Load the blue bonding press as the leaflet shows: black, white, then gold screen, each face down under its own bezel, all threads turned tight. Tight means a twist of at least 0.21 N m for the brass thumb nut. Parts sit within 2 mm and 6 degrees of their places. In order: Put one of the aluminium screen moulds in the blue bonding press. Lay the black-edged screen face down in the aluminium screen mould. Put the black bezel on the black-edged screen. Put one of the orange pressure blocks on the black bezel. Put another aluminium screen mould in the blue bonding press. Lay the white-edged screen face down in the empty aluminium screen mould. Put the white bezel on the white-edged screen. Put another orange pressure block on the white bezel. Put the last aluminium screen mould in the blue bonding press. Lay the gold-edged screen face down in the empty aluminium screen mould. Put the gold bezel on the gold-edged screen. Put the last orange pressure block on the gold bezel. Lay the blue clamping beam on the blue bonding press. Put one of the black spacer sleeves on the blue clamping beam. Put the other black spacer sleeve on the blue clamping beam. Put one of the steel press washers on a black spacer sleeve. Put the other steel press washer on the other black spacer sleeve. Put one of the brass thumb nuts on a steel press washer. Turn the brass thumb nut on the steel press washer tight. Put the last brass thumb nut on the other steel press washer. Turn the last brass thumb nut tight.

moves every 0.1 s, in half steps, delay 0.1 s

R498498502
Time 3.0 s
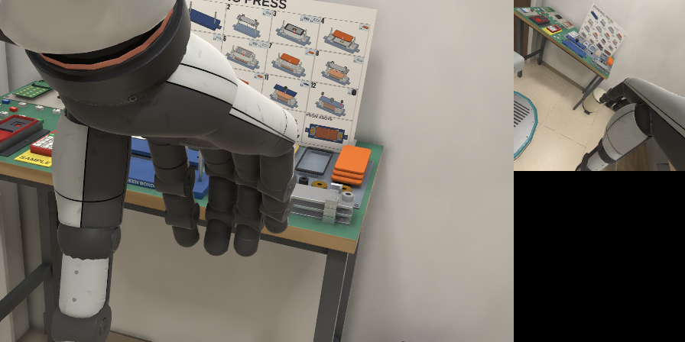C525 R487563335499600500532500595136t521485675i530648677m506649678r482650673l460647646e405481370

B502496500
B507485500
B513471500
B518460500
B522452500
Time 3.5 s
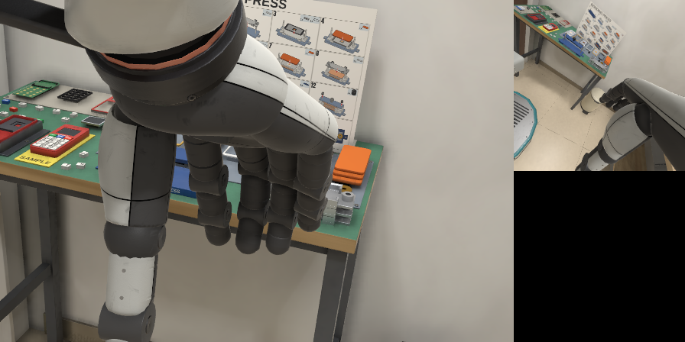C525 R495563336500600500532500595136t521484675i530648677m506649678r482650673l460647646e412481371

B524448500
B523449500
R500500502 B520456500
B515466500
B510478500
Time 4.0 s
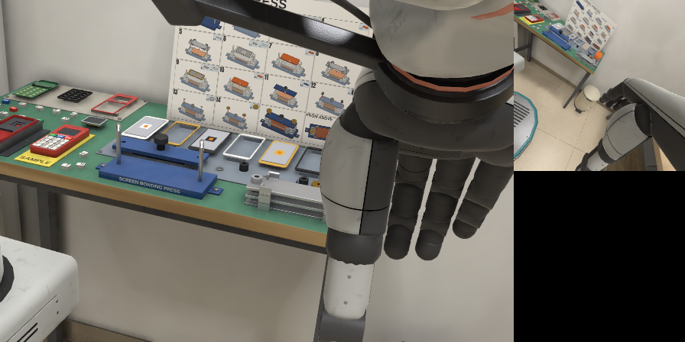C525 R522563339499600500532500595136t521484675i530648677m506649678r482650673l460647646e441481374

hold
hold
hold
hold
hold
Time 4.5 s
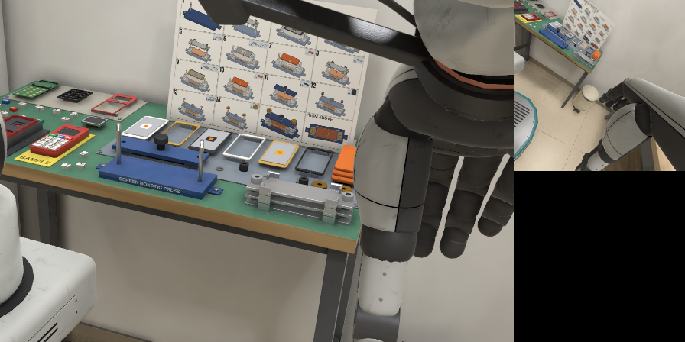C525 R527563339499600500532500595136t521484675i530648677m506649678r482650673l460647646e446481374

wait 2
R498500502
R498506502e500508500
R498518502e500520500
R498528502e500532500
R500538502e500540500
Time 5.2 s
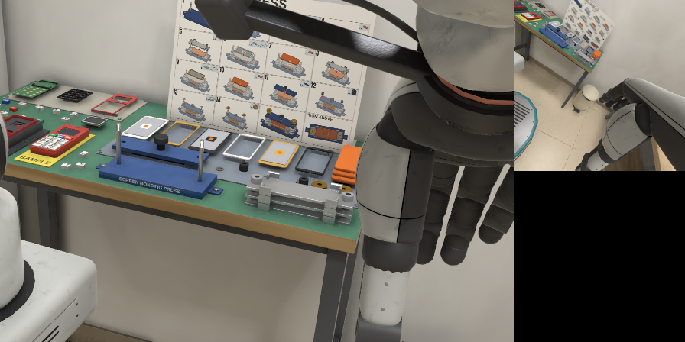C525 R528565339499600500532500595136t521484675i530648677m506649678r482650673l460647646e447483374

R500548502e502542500
R498554504e502542498
R498546504e500542500
R498540502e500542500
R500538502e500542500
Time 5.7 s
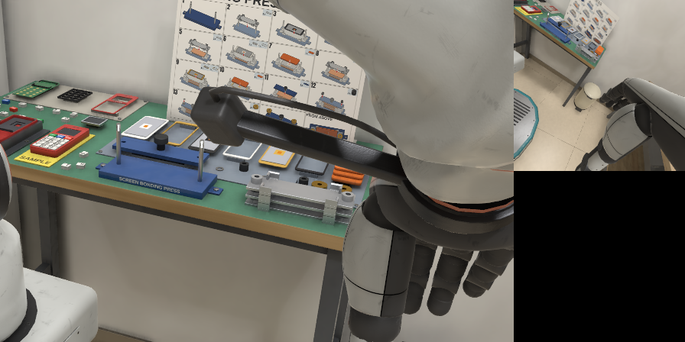C525 R528578339499600501532500595136t521484675i530648677m506649678r482650673l460647646e447494374

R500540502e500540500
R498538502e500540500
R498538502e500540500
R498536502e500540500
R498538502e500542500
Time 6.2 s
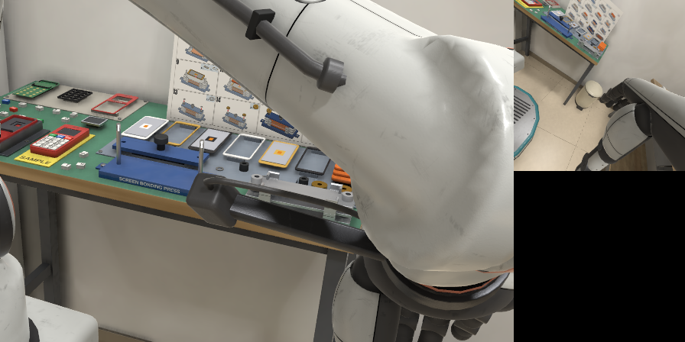C525 R528589339499600500532500595136t521484675i530648677m506649678r482650673l460647646e447505374

R500542502e500542500
R500540502e500542500
R498540502e500542500
R498538502e500542500
R498540502e500542500
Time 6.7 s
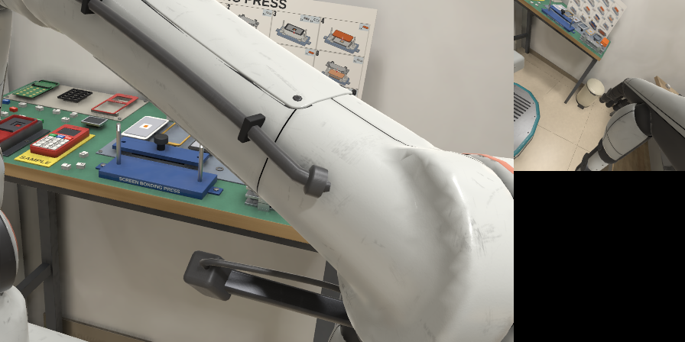C525 R528600339499600500532500595136t521484675i530648677m506649678r482650673l460647646e447517374

R500538502e500542500
R498532502e500542500
R498522502e498534502
R498510502e500518500
hold
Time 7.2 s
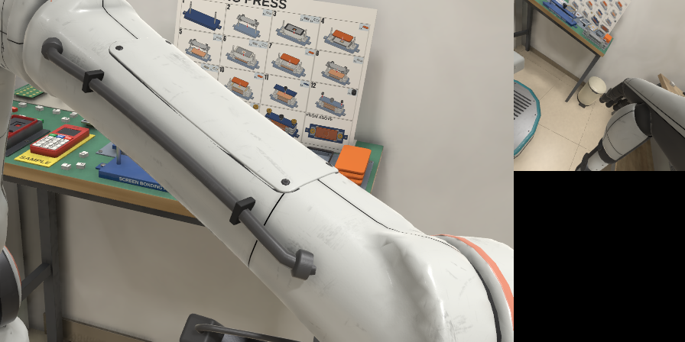C525 R528610339499600500532500595136t521484675i530648677m506649678r482650673l460647646e447527374

hold
hold
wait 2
Ri499500500m500496500
Ri497500500m500472496r500482502l500495503
Ri494500500m501433475r500445491l503462510
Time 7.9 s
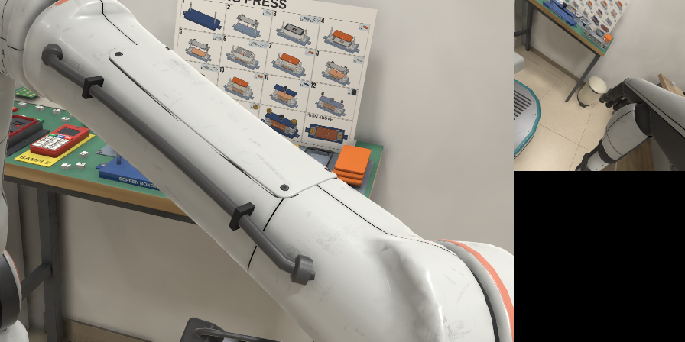C525 R528610339499600501532500595136t521485675i529649677m506646678r482649673l460647646e447528374

Ri493500499m502423442r502415454l509421491
Rm503449437r504431429l510417449
Rm502482457r502471439l505453434
Rm501497484r501495472l500491456
Rm500500495l499503483
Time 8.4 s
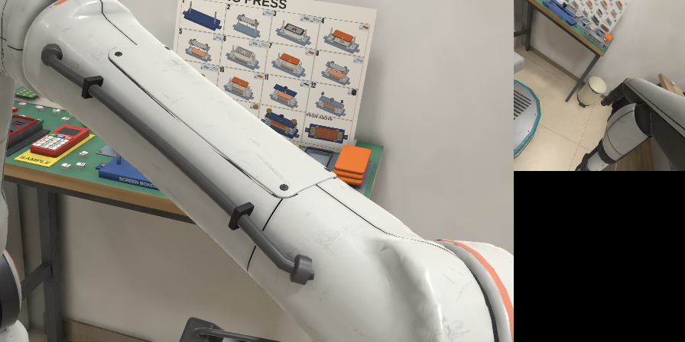C525 R528610339499600500532500595097t521484675i522643678m509562608r485557601l469553595e447528374

Rt500501500i500501500r501500494l501501493
R500490504t500506501i500495500m500500499
R498480508t500511501i500490500l501500498
R498480530t500515501i500488500r500500499
R499490558t500513501i500489500
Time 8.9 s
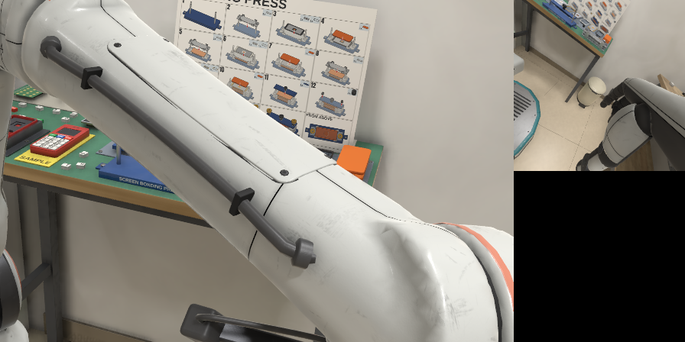C525 R528607340499600500532500595084t522493676i522635678m509562605r486557594l470555585e446528375

R500498584t499513500i499488500
R499500600500498500500t500512500i500489500
R498498610t500510500i500489500
R498498612502498498500t500510500i500489500
R498498610502498498500t500510500i500488500
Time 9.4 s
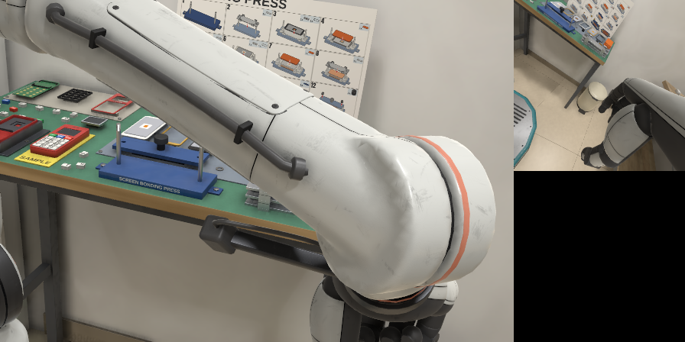C525 R528607362498600499531501595057t521511677i522618678m509562605r486557594l470555585e438524385

R498498610t500509500i500488500
R498498610t500510500i500488500
R500498610504498498500t500510500i500487500
R500498610t500510500i500494500
R500498610t500511500i500495500
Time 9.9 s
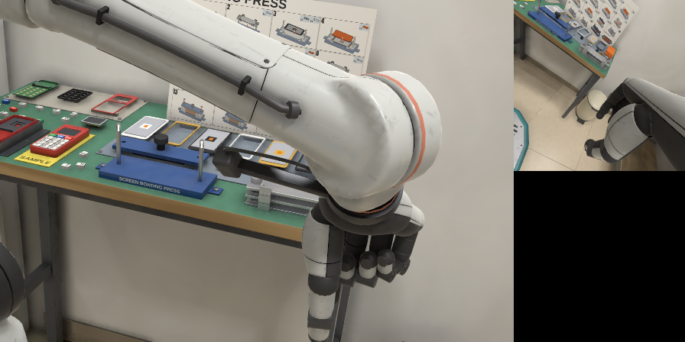C525 R528607394499600499530501595030t521528677i522597678m509562605r486557594l470555585e428523393

R498498610502498498500t500503499i500494499
R498498610i500498500
R498500610504498498500t500504500
R500498610t501509499i501493498m500500499r500500498l500500499
R500498610504498498500t500499501i499500500r500500499
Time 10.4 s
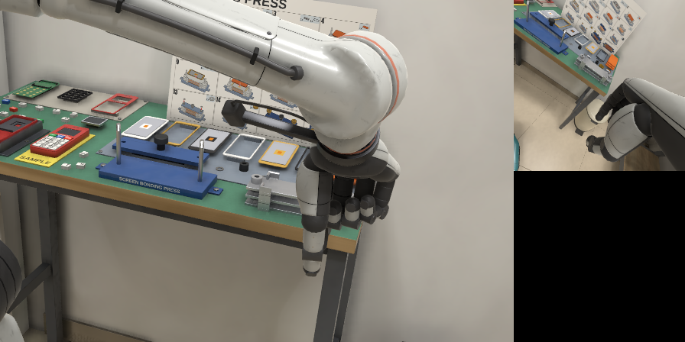C525 R528607424498600498528502596020t521536676i522594678m509562605r486557594l470555585e423523394

R500498610t500501500m500500501r500500501l501500500
R499498608m500500501r500500501
R499496608504498498500t500502500
R498498610
R500498610
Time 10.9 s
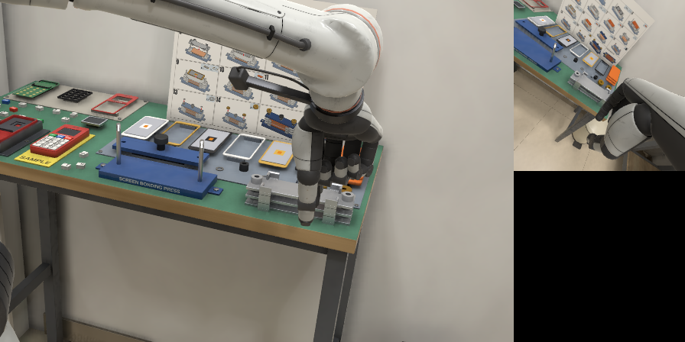C525 R529607451498600498527502596018t522539676i521594678m509562605r486557594l470555584e427523394

R500498610504498498500
R500498610
R499502604
R499508598
R500520576
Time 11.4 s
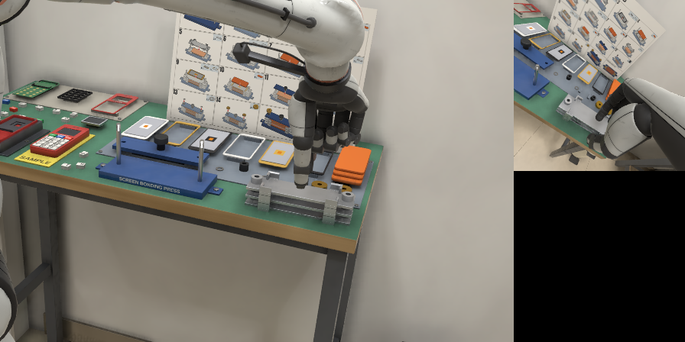C525 R529608483499600498526503597018t522539677i521594678m509562605r486557594l470555584e436524400

R500534548
R501530522i501500500m499500500
R500514506
R500504500
hold
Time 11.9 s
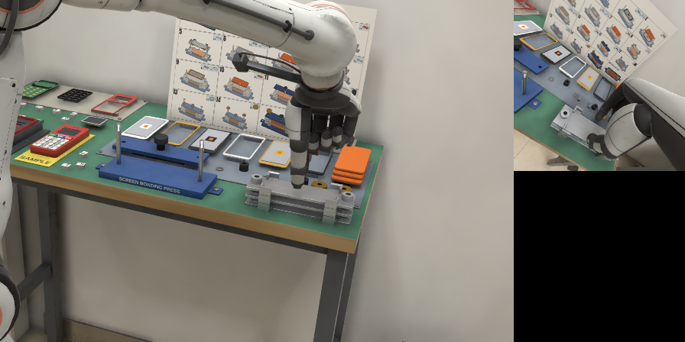C525 R529614492499600499526501597018t522539677i523594678m508562605r486557594l470555584e441525404

hold
R500498498
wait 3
R498498498
hold
hold
R500506498500498500500
R500516496
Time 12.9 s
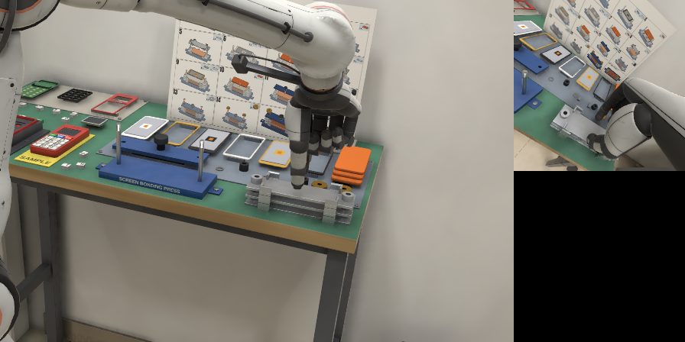C525 R529614492500600499526501597018t522539677i523594678m508562605r486557594l470555584e441525404

R500520496m499500500
R500518498
R500512500
R498508500m499500500
hold
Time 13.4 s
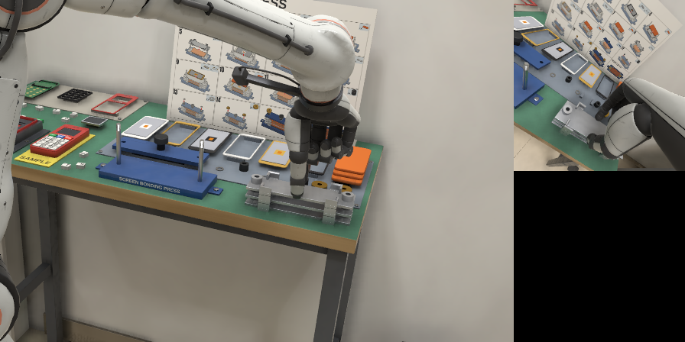C525 R529618492499600499525501597018t522539677i523593678m507562606r486557594l470555584e442525405

Ri500501500m499500500
Rm499500500
Rm498500500
Rt500503500i500498500m500500499
Rt500505500i500496500m501500500
Ri499496500
Rt500505500i499495500
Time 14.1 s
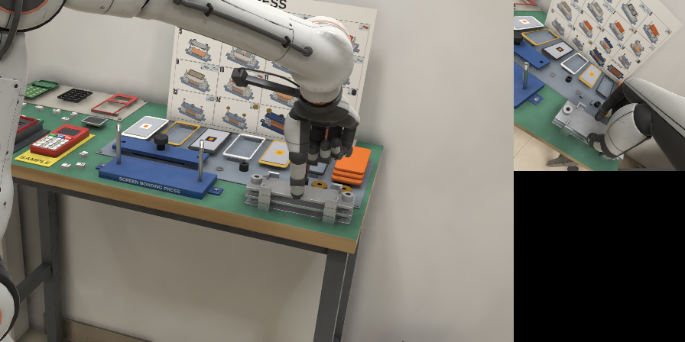C525 R529618492500600499525501597015t521541677i524592679m507562605r486557594l470555584e442525405

Rt500505500i500493500m501500500
R500502498t500500499i500493500
Rt500502499i499497499
Rt501512497i501488496m501500498r500500498l500500499
Rt502523494i502479492m501499495r500500496l500500496
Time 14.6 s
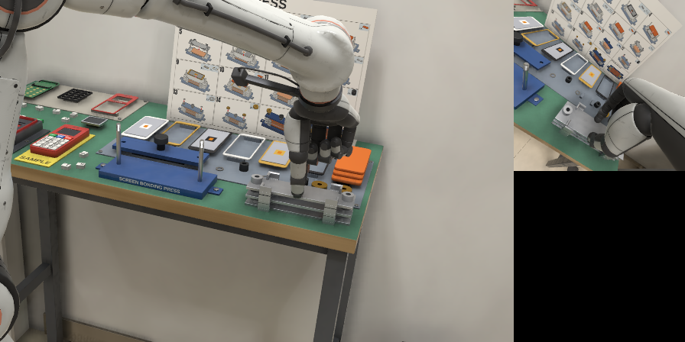C525 R529618492500600500525500597012t521542677i523588679m508562605r486557594l470555584e442525405

Rt503531490i504471489r500500496l501500496
Rm500500495r500500496l501501496
Rm500500495r500500496l501501496
Rr499500496
Rm500500496r499501496l500501497
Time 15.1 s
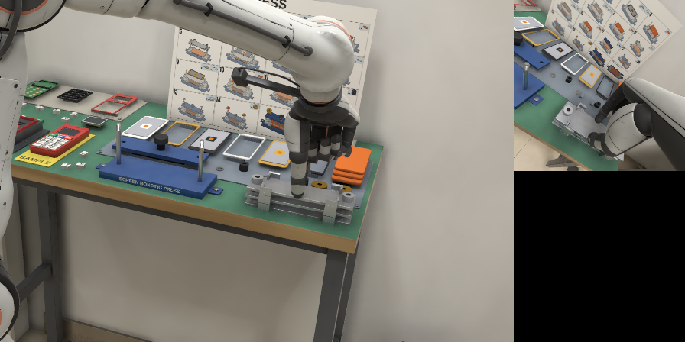C525 R529618492499600500525501597012t520542677i522588679m509562598r486557587l470556578e442525405

Rm500500496r500501496l500501497
hold
Rm500500496r500501496l500501497
hold
Rm500501497r499502498l500501498
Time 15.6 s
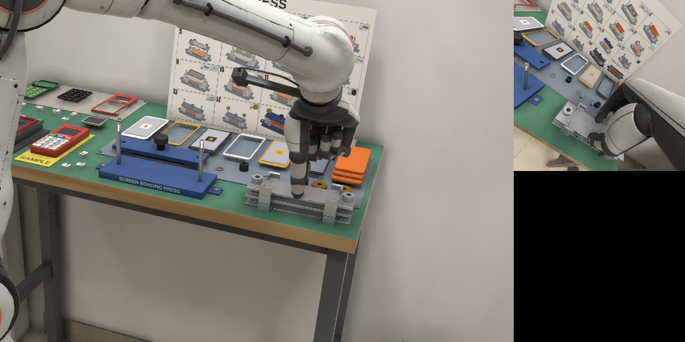C525 R529618492499600500525501597012t520542677i522588679m510562592r486558581l469558574e442525405

hold
Rm500502498r499502499l500501499
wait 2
R500500498
R500496498
R500486498
R498474498
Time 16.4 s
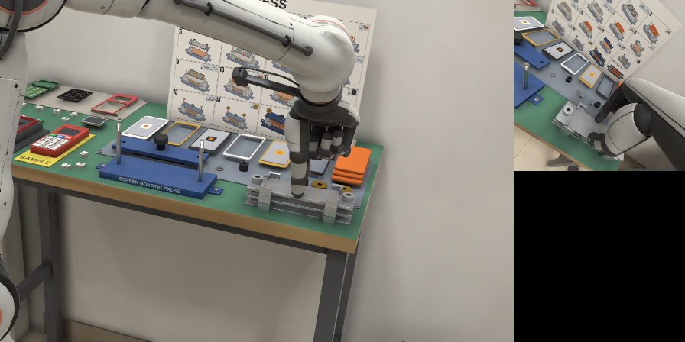C525 R529618492499600499525501597013t521542677i522588679m510564589r485560580l469559572e442525405

R494456500
R486442503
R466430508
R447428515500502502500
R423440520
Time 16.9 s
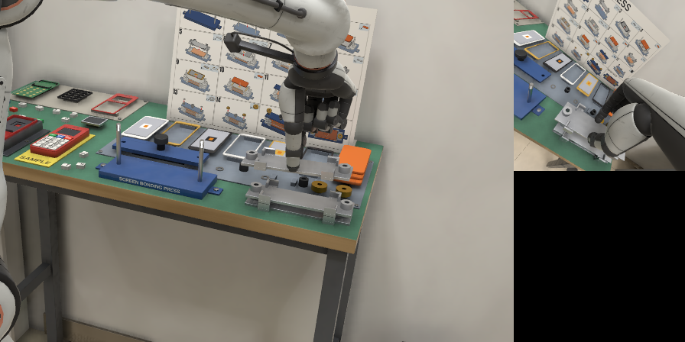C525 R524604493500600500525500597013t520542677i522588679m510564589r485560580l469559572e438524402

R407456525
R399472527500500502500
R397484527
R397492527500502504500
R395496527
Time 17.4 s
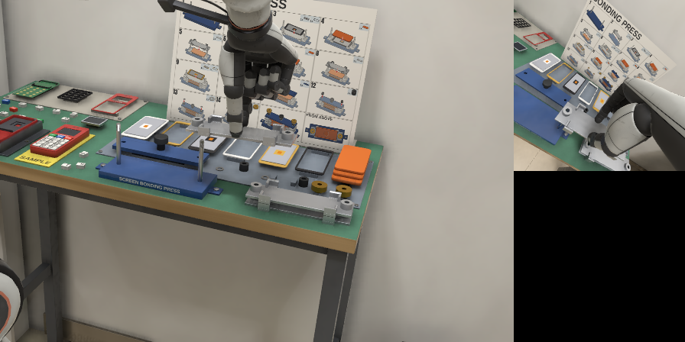C525 R499596501499600499526501596013t520542677i522588679m510564589r485560580l469559572e425523394

R395498527
R399498525502500504500
R409500523
R423504520
R445516515500500504500
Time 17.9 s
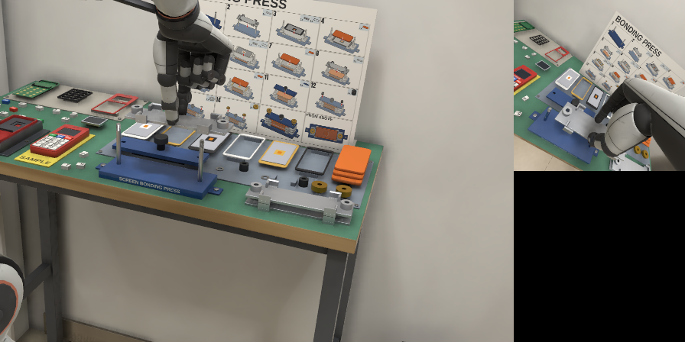C525 R472596508497600500528501596013t521542677i522588679m510564589r485560580l469559572e420524385

R466524510
R486518503
R498506500
hold
hold
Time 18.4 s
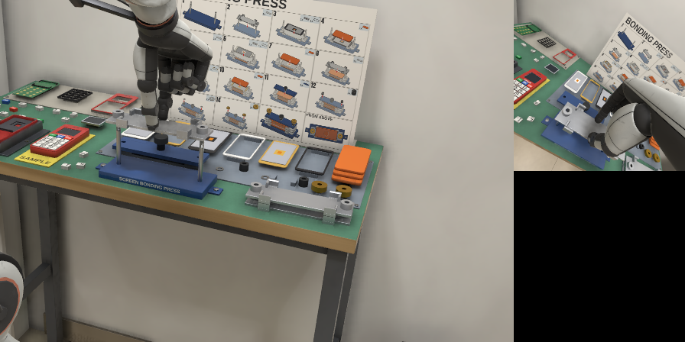C525 R466600510496600500528501596013t520542677i522588679m510564589r485560580l469559572e420524383

hold
R500502500
R500504502502498502500
R500504502
hold
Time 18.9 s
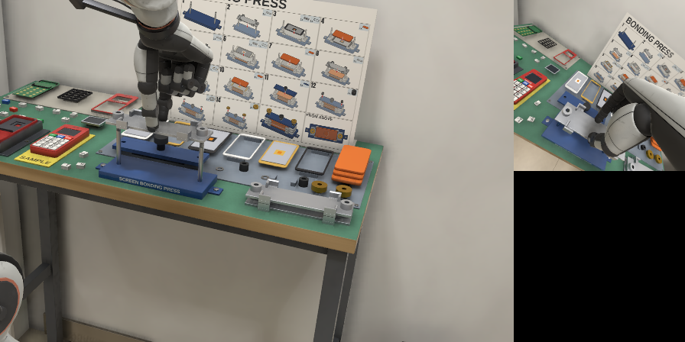C525 R466600510495600500527501596013t520542677i522588679m510564589r485560580l469559572e420524384

R500500498
R500502498
R500504498
R500506500
R500506500
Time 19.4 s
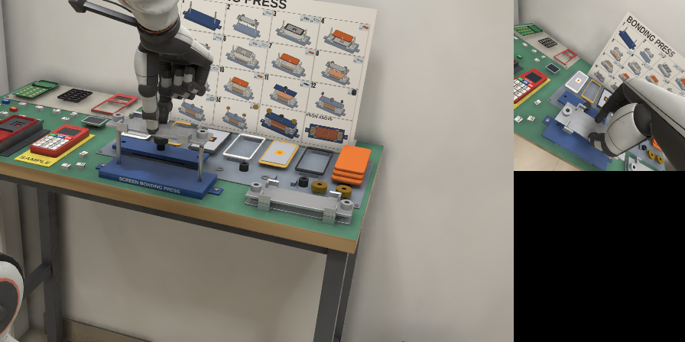C525 R466602510495600501527501596013t520542677i522588679m510564589r485560580l469559572e420524384

R500506498
hold
hold
hold
R500506500
R500514500
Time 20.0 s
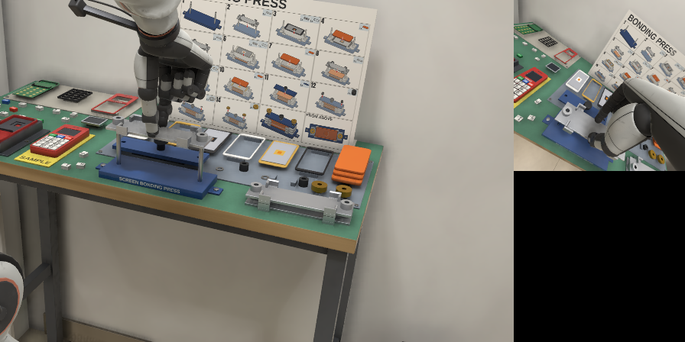C525 R466603510495600501527501596013t520542677i522588679m510564589r485560580l469559572e420524384

R500522500
R500526498
R500540498
R500558498
R500574498
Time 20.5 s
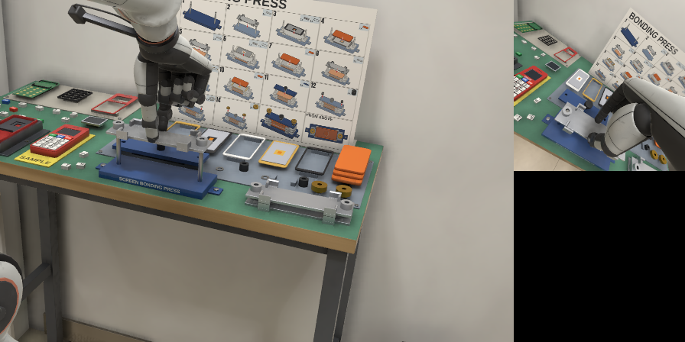C525 R466605511496600502527500596013t521541677i522587678m510564589r485560580l469559572e420523384

R500592498
R502502506500500500500
hold
hold
hold
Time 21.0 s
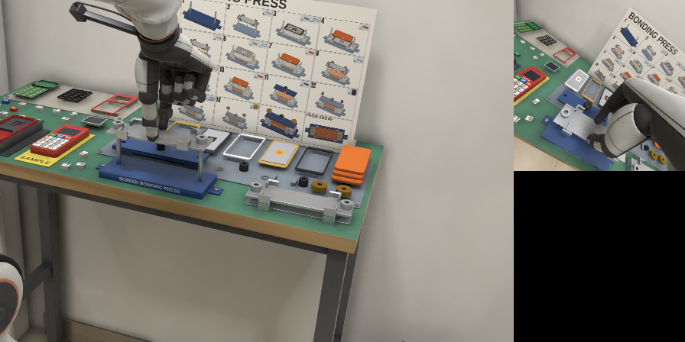C525 R466605511496600501527500596015t521538678i522584678m510564589r485560580l469559572e421524385

hold
R502502500
R502502498
R500500498
R500500496498498500500
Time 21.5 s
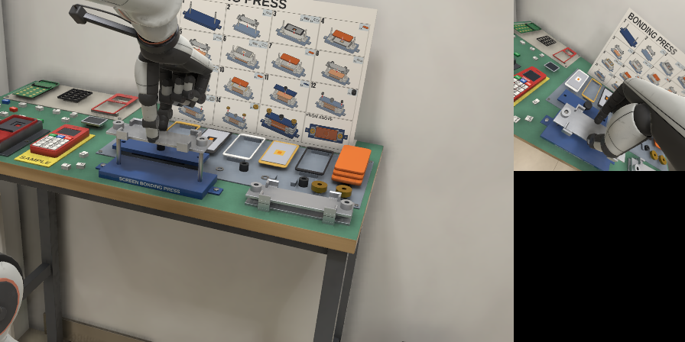C525 R466605511496600502527499596015t521538678i522585678m510564589r485560580l469559572e420524384

R500500494
R500500494498498500500
R500500496
R500502498
R500504498
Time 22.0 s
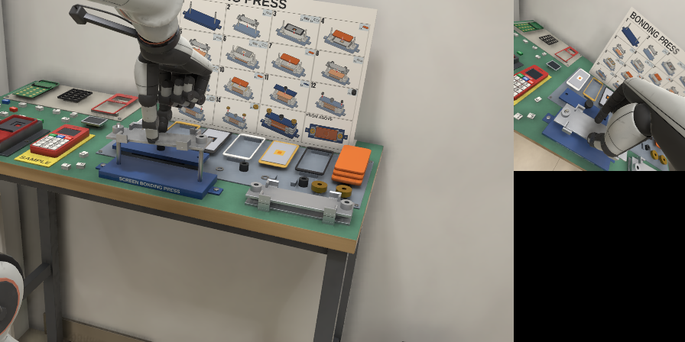C525 R466606510495600501526500597013t521541677i522587678m510564589r485560580l469559572e420524384

R500504498
R500504498
hold
hold
R500500498
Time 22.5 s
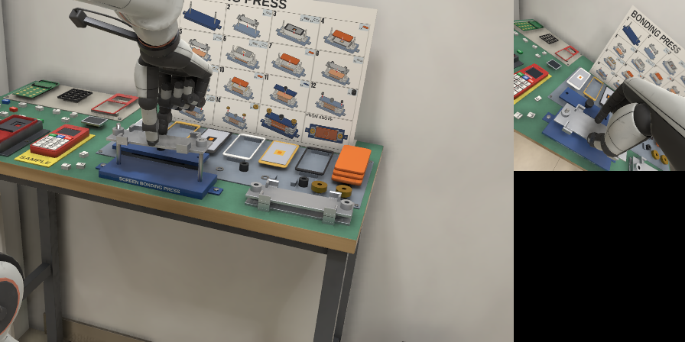C525 R466607510496600501526500597013t521541677i522587679m510564589r485560580l469559572e420524384

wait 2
R502500498502500502500
R502502498502500504500
R502504498502500506500
R504504498502498506500
R504504498502500506500
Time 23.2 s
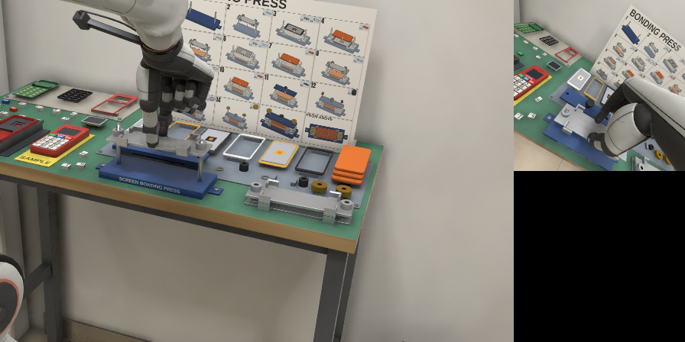C525 R466608510492600503526500597013t521541677i522587678m510564589r485560580l469559572e420524385

R502504500502500504500
R500506500
R500508498
hold
hold
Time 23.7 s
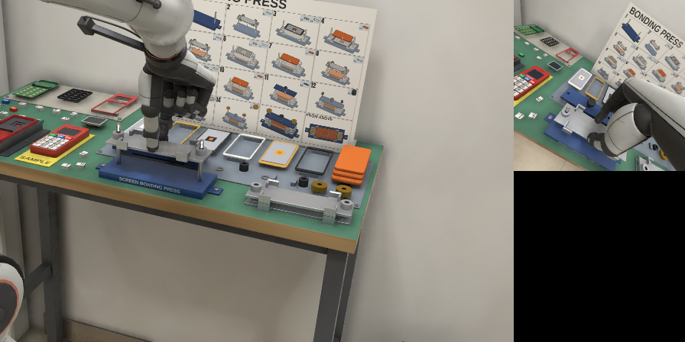C525 R466610510490599504526499597013t521541677i522587678m510564589r485560580l469559572e420524386

hold
R500504500
R500512500
R500520500
R500524498
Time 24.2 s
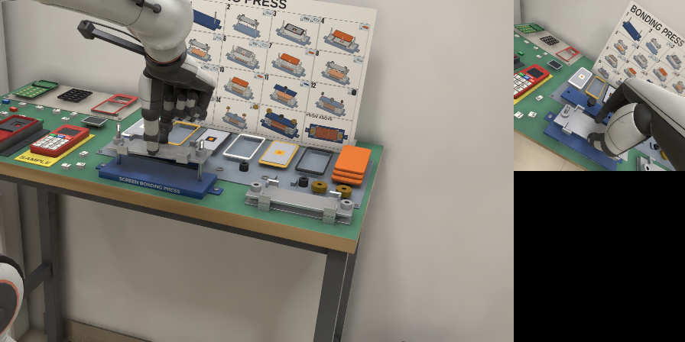C525 R466611510490599504526499597013t521541677i522587678m510564589r485560580l469559572e421523386

R502530500
R502530500
R500528500
R500522498500500500500
R500518498
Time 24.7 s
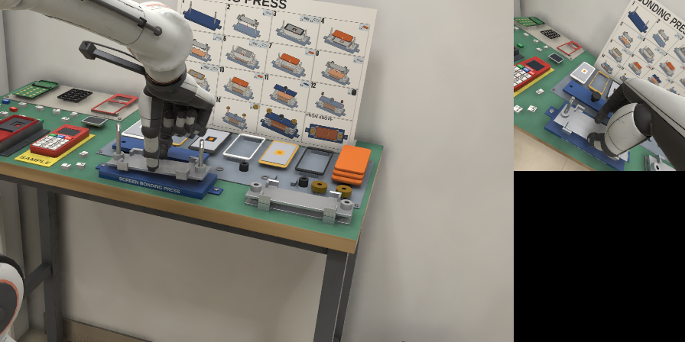C525 R466620510490599504526499597013t521541677i522587678m510564589r485560580l469559572e422523388

R500512500
R500504500
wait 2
R500504500500500500500t502529491i504476491m499500501l501499501
Rt501515495i502489495m499497505r500499502l500500504
Rt500500499i500505499m500497509r500497510l500499507
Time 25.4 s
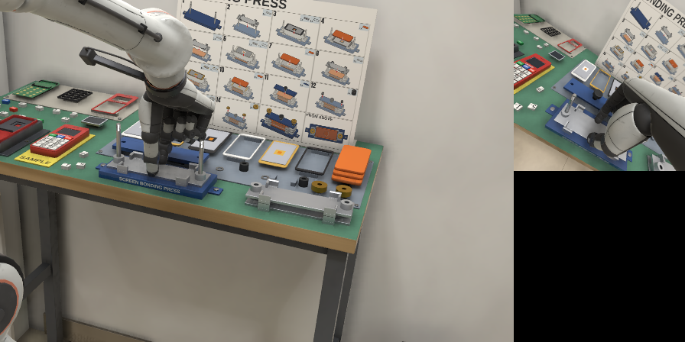C525 R466622510490599503526500597013t521541677i522587678m510564589r485560580l469559572e423523389

Rt500495500i499510500m500499514r500497512l501497507
Rt500494500i499511501l501498505
Rt500494500i499507501r500501504l501499503
Rt500494500i500501500m500500503r500500502l501500502
Rt500495500l501500502
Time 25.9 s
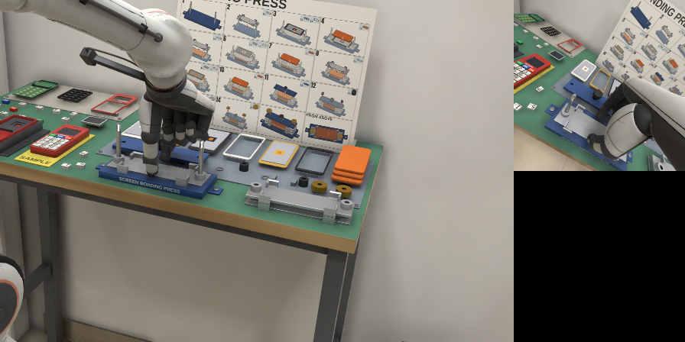C525 R466622511490599503526500597021t521538676i521599678m509562604r486557592l469557581e423523390

R500496498t500496500l500500502
R500488498l500499502
R500478498500500496500t500500501
R500470498498500492500t500502501l501499501
R496466500495500488500t500503500
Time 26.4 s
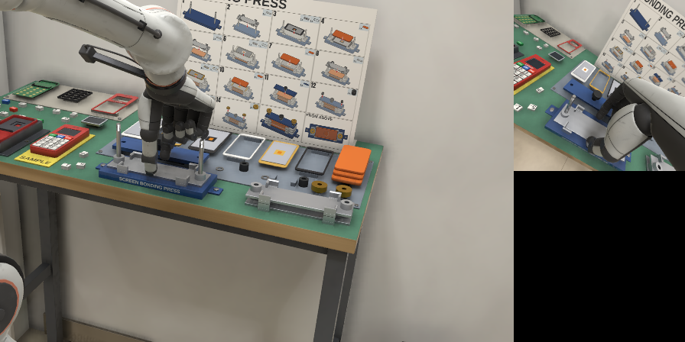C525 R466621510490599503526500597026t521533676i521598678m509561605r486557594l469556584e422523388

R494466500495500486500
R498474500495500488500
R500488500
hold
hold
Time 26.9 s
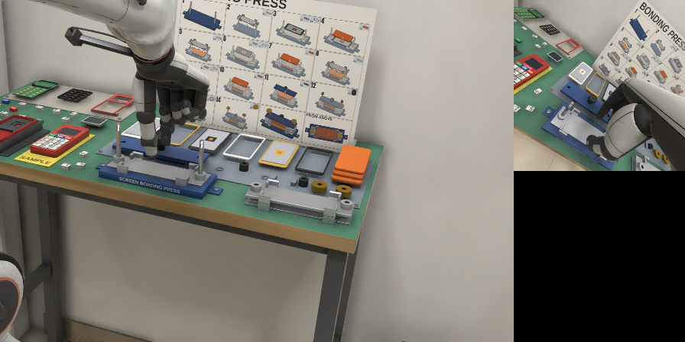C525 R466613510500600499526501597023t521536677i521598678m509561605r486557594l470555584e421524385

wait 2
Rt500495501i500507501
Rt500479503i499523503
Rt500465502i499534501
Rt500461498i500540496
Rt501473497
